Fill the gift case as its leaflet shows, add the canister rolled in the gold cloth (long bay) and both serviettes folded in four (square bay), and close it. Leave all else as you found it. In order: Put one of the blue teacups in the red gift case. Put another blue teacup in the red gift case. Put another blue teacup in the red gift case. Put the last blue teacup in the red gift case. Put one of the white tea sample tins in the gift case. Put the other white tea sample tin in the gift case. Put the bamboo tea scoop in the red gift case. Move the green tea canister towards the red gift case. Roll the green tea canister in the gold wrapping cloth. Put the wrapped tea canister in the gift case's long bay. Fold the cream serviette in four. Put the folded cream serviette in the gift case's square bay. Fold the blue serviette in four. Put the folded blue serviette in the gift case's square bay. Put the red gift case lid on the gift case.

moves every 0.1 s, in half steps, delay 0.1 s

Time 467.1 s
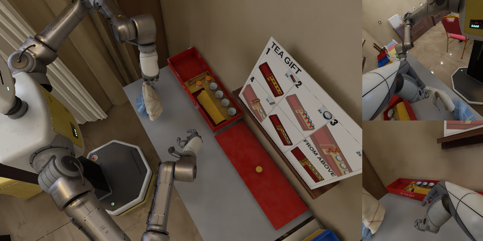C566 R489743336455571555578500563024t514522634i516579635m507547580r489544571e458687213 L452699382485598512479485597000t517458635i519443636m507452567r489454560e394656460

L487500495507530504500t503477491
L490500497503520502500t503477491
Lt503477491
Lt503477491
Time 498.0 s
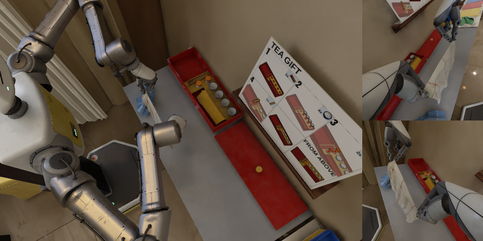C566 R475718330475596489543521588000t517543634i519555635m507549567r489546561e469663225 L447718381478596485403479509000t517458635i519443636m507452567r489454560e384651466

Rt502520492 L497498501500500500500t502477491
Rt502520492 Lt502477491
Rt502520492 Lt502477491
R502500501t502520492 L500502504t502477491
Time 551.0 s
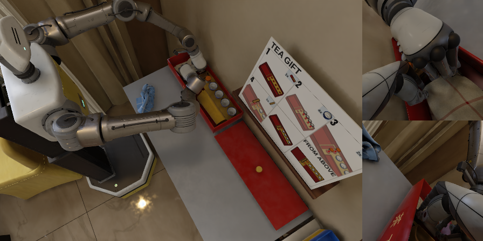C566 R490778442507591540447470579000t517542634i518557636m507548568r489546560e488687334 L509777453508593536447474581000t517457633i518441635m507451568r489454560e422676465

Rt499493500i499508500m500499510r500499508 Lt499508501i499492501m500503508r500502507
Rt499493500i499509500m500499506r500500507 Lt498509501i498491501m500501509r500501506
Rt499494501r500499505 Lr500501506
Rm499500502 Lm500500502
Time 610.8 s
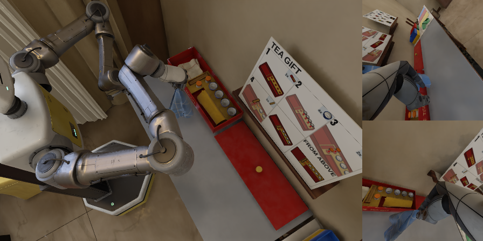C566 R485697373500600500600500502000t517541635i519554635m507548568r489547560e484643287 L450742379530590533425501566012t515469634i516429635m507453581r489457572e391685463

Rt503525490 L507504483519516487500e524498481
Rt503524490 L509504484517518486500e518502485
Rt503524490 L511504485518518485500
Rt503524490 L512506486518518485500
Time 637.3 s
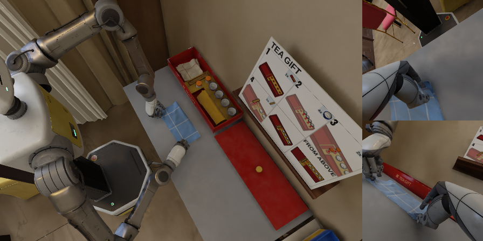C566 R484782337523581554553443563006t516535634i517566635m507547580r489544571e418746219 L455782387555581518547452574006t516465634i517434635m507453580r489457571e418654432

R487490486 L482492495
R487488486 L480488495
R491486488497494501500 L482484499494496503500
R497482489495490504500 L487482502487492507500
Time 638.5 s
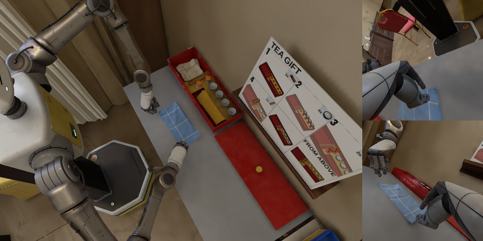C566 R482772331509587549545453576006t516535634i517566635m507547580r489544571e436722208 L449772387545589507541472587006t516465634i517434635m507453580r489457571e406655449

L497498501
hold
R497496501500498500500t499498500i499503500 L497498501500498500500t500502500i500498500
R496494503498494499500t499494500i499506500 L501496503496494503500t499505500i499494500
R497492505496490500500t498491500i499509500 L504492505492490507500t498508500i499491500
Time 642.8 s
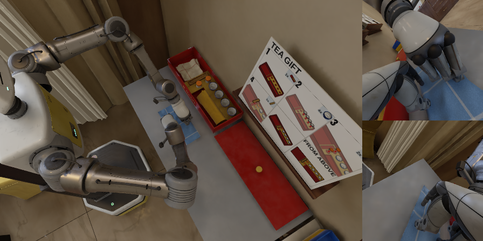C566 R469783363516598514447496585024t514523634i516578635m507548581r489544571e488679270 L488783374519598508448503586024t514477634i516422635m507453580r489457571e415681438

L497502501
R497502501 L497502501
L497502501
R497502501
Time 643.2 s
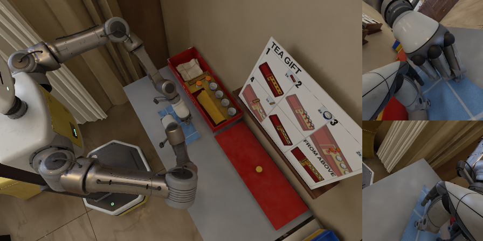C566 R469784363516598514447496585024t514523634i516578635m507548581r489544571e488680271 L488784374519598508448503586024t514477634i516422635m507453580r489457571e415682438

R497504501 L497500501
R497504501
R499504502 L499502502
hold
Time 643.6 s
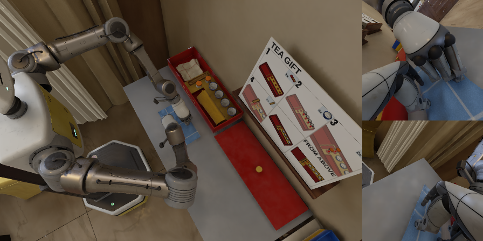C566 R469784363516598514447496585024t514523634i516578635m507548581r489544571e488680271 L488784374519598508448503586024t514477634i516422635m507453580r489457571e415682438

hold
R498502499 L499504502
hold
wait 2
Rt501503500i500497500 Lt501496500i500503500
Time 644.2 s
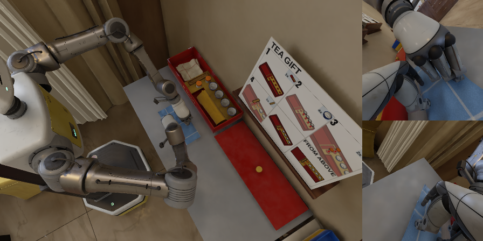C566 R469784363516598514447497585024t514523634i516578635m507548581r489544571e488680271 L488784374519598508448503586023t514477634i516422635m507453580r489457571e416682438

Rt501506500i500494500 Lt501493500i500507500
Rt502510500i500491500 L497502501t502489500i500510500
Rt502511500i500489500 L498502499t501490500
Rt500503499i500497499 Lt501490498i501507498m500500499r500500499
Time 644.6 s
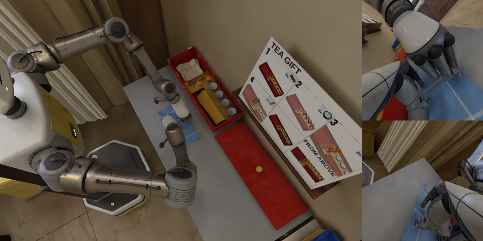C566 R470784363516598514447497585016t515528634i517571635m507547581r489544571e488680271 L488784375519598508448503586015t515472635i516430636m507453580r489457571e416682438

Rt501511497i501490497m500500497r500500498 L498504499t501483496i502514496m500500497r500500497
Rt502518495i503484495r500500497 Lt502479493i503518493m500500496
Rt502520495i503483495m500500496r500500497 Lt501483495i502514496r500500497
R496502503t500509498i501492498m500500497r500500497 Lt500490496m500500497r500500497
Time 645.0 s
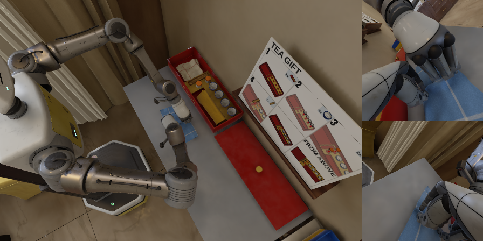C566 R470785363516598514447497585000t517541631i518558632m507547578r489544569e488681271 L488785375519598508448503586000t517458631i518443632m507453577r489457568e416682438

Rt499506498m500500497r500500497 Lt500490496i501508497m500500497r500500497
Rt500508497i501492497m500500497r500500497 L497502501t501488496i502510496m500500497r500499497
Rt500510497i502490496m500500497r500500497 Lt500489497i501509497m500500497r500499497
Rt500510497m500500497r500501497 Lt500490497i501508497m500500497r500499497
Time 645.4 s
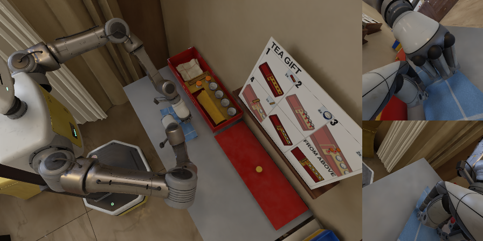C566 R470785363516598514447496585000t517542631i518558633m507548574r489544565e488681271 L488785374519598508448503586000t517458632i518443632m507453573r489456564e415683438

Rt500509498i501492497m500500497r500501497 L499504502t500492498i501507498m500500497r500499497
R498504499t500507498i501493498m500500497 L499504502t500494499i501505499m500500497
Rt500506498i501494498m500500497r500501498 Lt499497500i500502500m500499497r500499499
Rt500504499i501496499m500500497 Lt499498500i500501500r500499499
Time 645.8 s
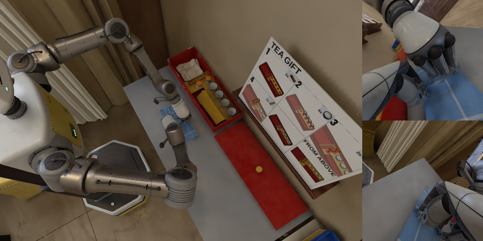C566 R470785363516598514447496585000t517542632i518558633m507548570r489545562e488681271 L488785374519598508448503586000t517458633i518442633m507453569r489455561e415682438

Rt499501500i500498500m500501498r500501499 L499504502t499500500i500500501m500499500r500499500
Rt499499501i500500501 Lt499501501i500499501m500500502r500500502
Rt499498501i500501500m500500502r500500502 Lt499502501m500501504r500501504
Rt499498501i500501500m500499504r500499503 Lm500501505r500502504
Rm500499505r500499504 L499504502i499499501m500501504r500501504
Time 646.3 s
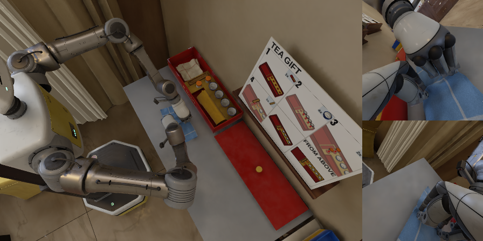C566 R469785363516598514447496585000t517542632i518559634m507549568r489546561e488681271 L488785374519598508448503586000t517458633i518441635m507452570r489454563e416682438

Rt499497501i499501501m500499505r500499504 Lm500500504r500501503
Rr500499504 Lr500500503
Rt499496502i500502501m499500503 Lm500500503
Rt499497501i500501500m499500503r500499502 Lt500501501i500500499r500500502
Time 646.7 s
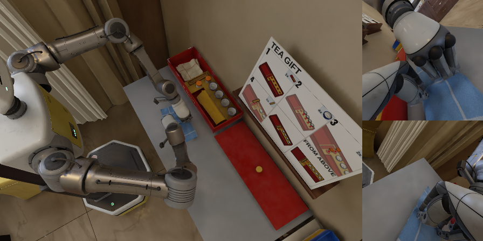C566 R469785363516598514447496585000t517542633i518560635m507547574r489544566e488681271 L488784374519598508448503586000t517458633i518442635m507453576r489456567e416682438

R498502499t500503499i501495498m500500502r500500501 Lt500495499i501505498
Rt501510496i502487495m500500498r500501498 L497502501t501488496i502512495m500500498r500500498
Rt501515494i503483493r500500497 Lt501483494i503517493m500500497r500500497
R497500501t501515495m500500497r500500497 Lt501483494m500500497
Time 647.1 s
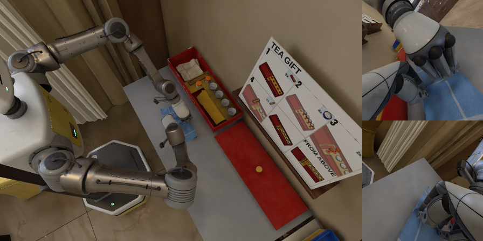C566 R470785363516598514447496585000t517543632i518558634m507547575r489544567e488681271 L488784374519598508448503586000t517457633i518442635m507453576r489456567e415682438

Rt501514495m500500497r500501497 Lt501483494i503517493m500500497r500500497
Rt501514495m500500497r500501497 Lt501483494m500500497
Rt501514495m500500497r500501497 Lt501483493m500500497r500499497
Rt501514495m500500497 Lt501483493i503518492m500500497r500499497
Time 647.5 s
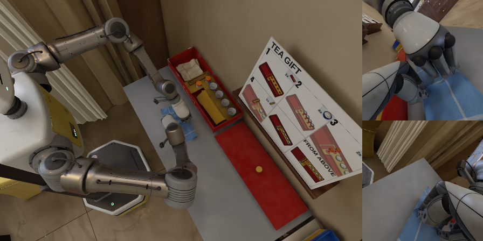C566 R469785363516598514447496585000t517543632i518558634m507547572r489545563e488681271 L488784374519598508448503586000t517457634i518442635m507453572r489456564e415682438

Rt501514495m500500497r500501498 Lt501483493m500500497
Rt501514494m500501498 Lt501483493m500499497r500499498
Rt501514494m500501498 Lt501483493
Rt501514494 Lt501483493r500499499
Rt501514495 Lt501483493
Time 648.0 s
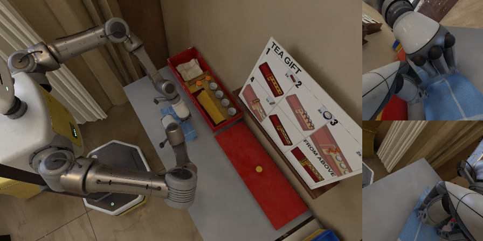C566 R469785363516598514447496585000t517543632i518558634m507548568r489546560e488681271 L488784374519598508448503586000t517457633i518442635m507452568r489454561e415682438

Rt501514495 Lt501483493
Rt501514495 L497500501t501483493
R498498499t501514495 L497496501t501483493
R498494499t501514494 L497492501t501483493m500500499
R497486501t501514494 L499484502t501485495i503515494
R497478501t500509497i501489496 L499478502t501491497i502510497
R497476501t500503499i500494498 L497476501t500494498i501507498
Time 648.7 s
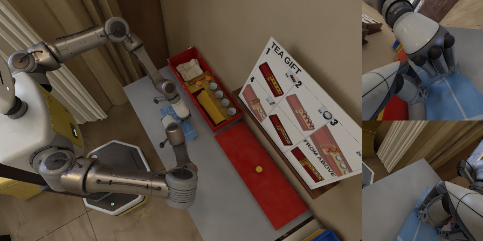C566 R470783363516598514447496585000t518543632i519558634m507548568r489546560e488679271 L488783374519598508448503586000t517457633i518442635m507451568r489454560e415681438

R497476501t500504499 L496478500t500494498
R498478499t500504499 L498478499t501493498i501508497
R498478499t500505499 L498478499t501493498
R497480501t500505499 L497482501t501493498
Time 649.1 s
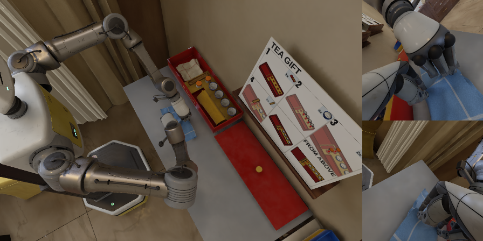C566 R470779363516598514447496585000t517543633i518558634m507548568r489546560e488675270 L488778374519598508448503586000t517458634i518442635m507452567r489454560e416676439

R497486501t500505498 L497486501t501493498
R497492501t500505498 L497490501t501493498
R497496501t500505498 Lt501493498
Rt500505499 Lt501493498
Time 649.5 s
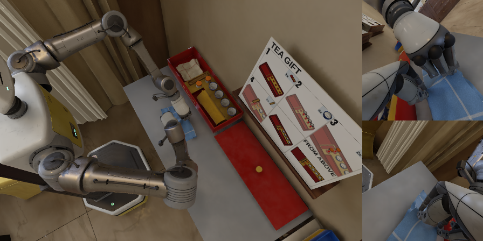C566 R470776363516598514447496585000t517543633i518558634m507548568r489546560e488672270 L488776374519598508448503586000t517458634i518442635m507452567r489454560e416674439

Rt500505499
Rt500505498 Lt501493497
Rt500505498 Lt501493497
Rt500505498 Lt501493498
Rt500505498i501494498 Lt501492498
Rt500505499 Lt501492498
Rt500505499 Lt501492498
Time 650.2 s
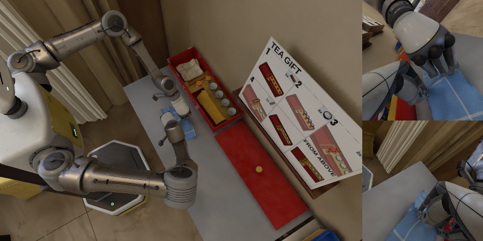C566 R470776363516598514447496585000t517543633i518558634m507548568r489546560e488672270 L488776374519598508448503586000t517458634i518442635m507452567r489454560e416673439

Rt500505498 Lt501493498
Rt500505498 Lt501493497
Rt500505498 Lt501493497
Rt500505498 Lt501493497
Rt500505498 Lt501492498
Rt500505498 Lt501492498
Rt500506499 Lt501492498
R497500501t500506499 L497500501t501493498
R497502501t500506498 L497504501t501493498
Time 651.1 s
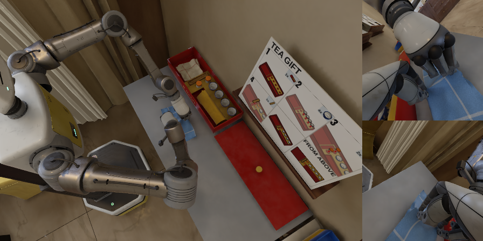C566 R470776363516598514447496585000t517542633i518557634m507548568r489546560e488672270 L488776374519598508448503586000t517458634i518442635m507452567r489454560e416673439

R496506503498500499500t500505498 L497506501t501493498
R496510503t500505498i501493498 L497510501t501493498
R495512504t500505498 L497512501t501493498
R496514503t500506498 L497514501t501493497
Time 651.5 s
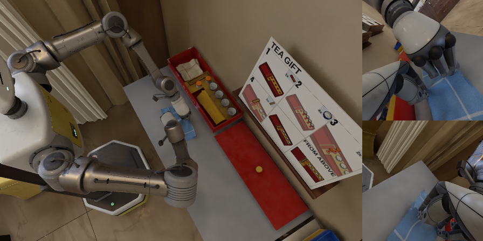C566 R470777363516598513447497585000t517542633i518558635m507548568r489546560e488673271 L488777374519598508448503586000t517457634i518442635m507452567r489454560e416675439

R496512503t500506499 L497512501503500499500t501493497
R496512503498500499500t500506499 L496512500t501493498
R496512503t500506498 L496512503t501492498
R495512504t500507498i501493498 L496514503t501492498
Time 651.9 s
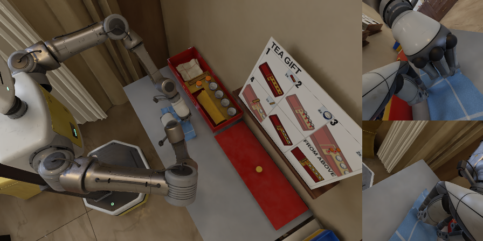C566 R469781364516598513447498585000t517542634i518558635m507548568r489546560e488676273 L488781374519598509449502586000t517458634i518442635m507452567r489454560e416678438

R494512503t500507498 L497512501500500500500t501492498
R496508503t500507498 L497508501t501493498
R497504501500502500500t500508498i501492497 L497504501t501493497
Rt500508497 Lt501493497
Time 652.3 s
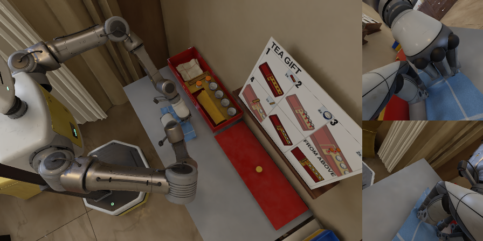C566 R469783364516598513447498585000t517542634i518557635m507548568r489546560e488678274 L488783375519598509448502586000t517457634i518442635m507452567r489454560e416680438

Rt500508497 Lt501493497
Rt500508497 Lt501492498
Rt500508497 Lt501492498
Rt500508497 Lt501492498
Rt500508497 Lt501493498
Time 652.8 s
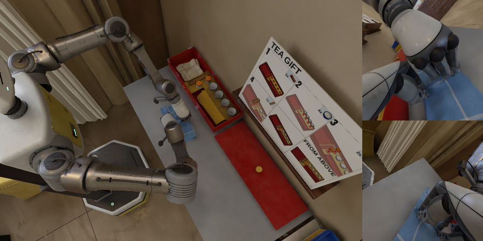C566 R469784364516598512448498585000t517542634i518557635m507548568r489546560e488678274 L488784375519598509449502586000t517458634i518442635m507452567r489454560e416681438

Rt500508498 Lt501493498
Rt500508498 Lt501493498
Rt500508498 Lt501493498
Rt500508497 Lt501493497
Rt500508497 Lt501493497
Rt500508497 Lt501493498
Rt500508497 Lt501492498
Rt500508497 Lt501492498
Rt500508497 Lt501492498
R499500502t500508498 Lt501493498
Rt500508498 Lt501493497
Rt500508498 Lt501493497
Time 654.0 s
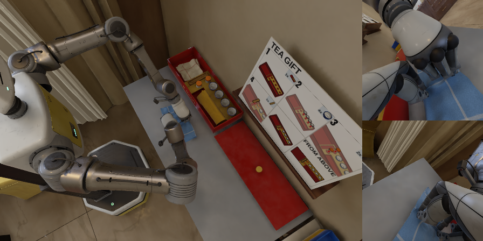C566 R469784364516598512448498585000t517542634i518557635m507548568r489546560e488678274 L488784375519598509449502586000t517457634i518442635m507452567r489454560e416681438

R498500499t500508497 Lt501493497
Rt500508497 Lt501492498
Rt500508497 Lt501492498
Rt500508497 Lt501492498
Rt500508497 Lt501492498
Rt500508497 Lt501493498
Rt500507498 Lt501493497
Rt499499500i500502500m500500502r500499503 Lt501493497
Rt497485501i499517501m500499505r500499506 Lt501493497
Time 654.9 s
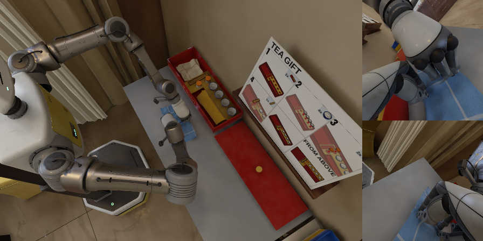C566 R469784364516598512448498585000t517542634i518557635m507548568r489546560e488679274 L488784375519598509449502586000t517458634i518442635m507452567r489454560e416681438

Rt496477500i498525500m500499511r500500508 Lt501492498
Rt497479500i499523500m500499506r500499506 Lt501492498
Rr500499505 Lt501492498
Ri500504500m500500504r500498503 Lt501492498
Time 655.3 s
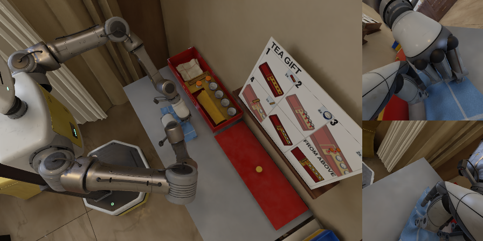C566 R469784364516598512448498585025t514522634i516580635m507547577r489545568e488679274 L488784375519598509449502586000t517458634i518442635m507452567r489454560e416681438

Rm500500504 Lt501493498
Lt501493497
Lt501493497
Lt501493497
Lt501492498
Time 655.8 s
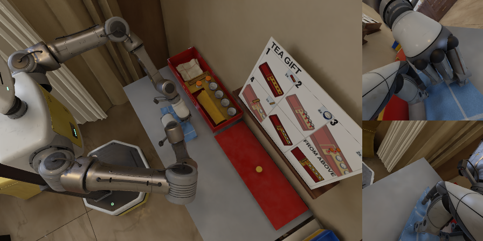C566 R469784364516598512448498585031t513518634i516584635m507547580r489543571e488679274 L488784375519598509449502586000t517458633i518442635m507452567r489454560e416681438

R497500501 Lt501492498
Lt501492498
Lt501492498
Lt501493498
R497500501 Lt501493497
Lt501493497
R497502501 Lt501493497
Lt501492498
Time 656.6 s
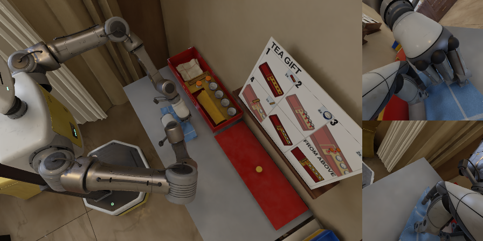C566 R469785364516598512448498585032t513518634i516584635m507547580r489543571e488679274 L488784375519598509449502586000t517458634i518442635m507452567r489454560e416681438

Lt501492498
Lt501492498
Lt501492498
Lt501493497
Lt501493497
R497500501 Lt501493497
Lt501492498
Lt501492498
Lt501492498
Lt501492498
Lt501493498
Lt501493497
Rt500500501 Lt501493497
Lt501493497
R497502501498500499500 Lt501492498
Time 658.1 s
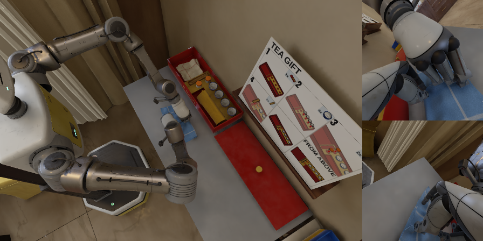C566 R469785364516598512448498585032t513518634i516584635m507547580r489543571e488679274 L488784375519598509449502586000t517458634i518442635m507452567r489454560e416681438

R499502502 Lt501492498
R499502502497500498500 Lt501492498
Lt501492498
Rt500499499 Lt501493498
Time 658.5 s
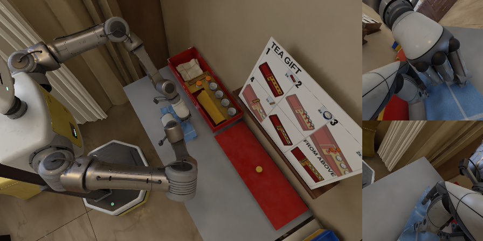C566 R469785364517598510448500586031t513518635i516584635m507547580r489543571e488677276 L488784375519598509449502586000t517457634i518442635m507452567r489454560e416681438

Lt501493497
Lt501493497
Lt501493497
Lt501492498
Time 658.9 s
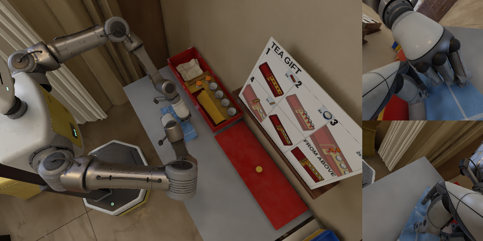C566 R469785364517598510448500585032t513517634i516584635m507547580r489543571e488677276 L488784375519598509449502586000t517458634i518442635m507452567r489454560e416681438

R498502499 Lt501492498
R498504499 Lt501492498
R497506501 Lt501492498
Lt501493497
R500506500t500501500 Lt501493497
Ri500501501 Lt501493497
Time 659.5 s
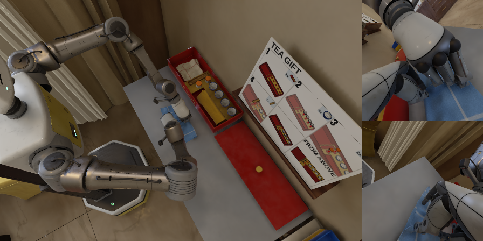C566 R469785364517598511448500585032t513517634i516583635m507547580r489543571e488678276 L488784375519598509449502586000t517458634i518442635m507452567r489454560e416681438

Lt501492498
Lt501492498
Lt501492498
Lt501492498
Lt501493498
Lt501493497
Ri500502500 Lt501493497
Lt501493497
Lt501492498
Lt501492498
Lt501492498
R498506499499500497500 Lt501492498
Lt501493498
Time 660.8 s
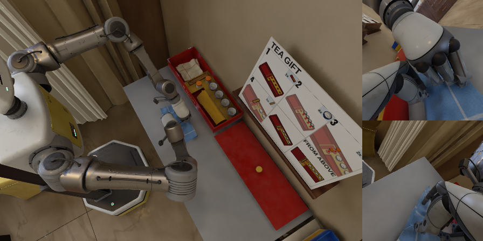C566 R469785364517598511448499585031t513518634i516583635m507547580r489543571e488678276 L488784375519598509449502586000t517457634i518442635m507452567r489454560e416681438

Lt501493497
R500504500500500500500t500500501 Lt501493497
Lt501493497
Rt500499501i501501501 Lt501492498
